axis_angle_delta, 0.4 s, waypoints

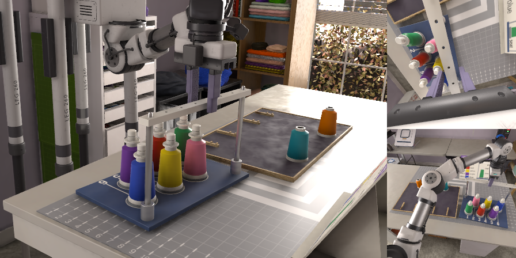R 769 -332 204, 0 -1 -100, 100 -5 0, 36. Base. Camera 1244 -1022 436, -55 77 -32, 81 59 4

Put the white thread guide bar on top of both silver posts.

position: -1.2 0.6 3.8; rotation: 0.75 -0.38 -0.53 0.5; gripper: 7.6
base: 0.0 0.0 0.0
